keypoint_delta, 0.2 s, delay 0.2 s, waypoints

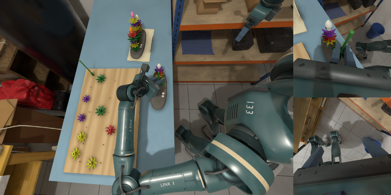R 404 481 472, 0 100 0, 74 0 68, 110. L 8 557 282, 53 64 55, 72 0 -70, 13. Base. Camera 681, -8 94 33, 100 9 0

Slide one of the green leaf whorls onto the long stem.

R500499500 L501552500489500509508500491
